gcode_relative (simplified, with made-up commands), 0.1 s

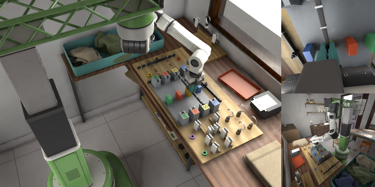R 662 2 93, -1 0 -100, -100 -1 1, 9. Base. Camera -27 -802 1223, 28 60 -75, 90 -44 -2

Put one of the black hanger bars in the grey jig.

G91 G1 X0.0 Y0.0 Z0.0 A0.0 B0.0 C0.0 S18.7
